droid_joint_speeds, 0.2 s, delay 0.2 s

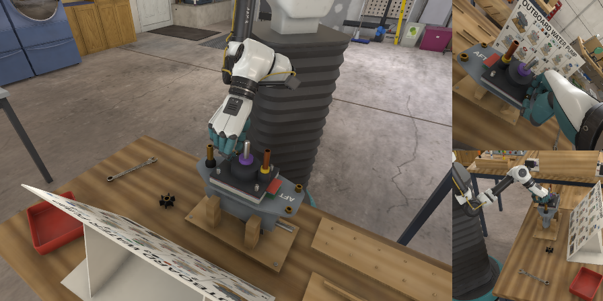R joints 7 9 109 -15 -88 40, 444 -343 193, 0 0 -100, 74 -67 0, 3, tips 19 33 106, 19 58 107, 7 43 71, -10 40 63, -21 40 57. Torso joints 450. Base. Camera 890 -466 562, -77 18 -61, 22 98 1

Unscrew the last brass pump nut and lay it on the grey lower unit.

[0.35, -0.16, -0.53, -0.50, -0.54, 1.06, 1.00, 0.001, 0.027, -0.001, 0.001, -0.023, 0.005, -0.005, 0.000, 0.014, 0.000, 0.000, 0.015, -0.001, -0.005, 0.009, 0.000, 0.000, 0.000, 0.00]
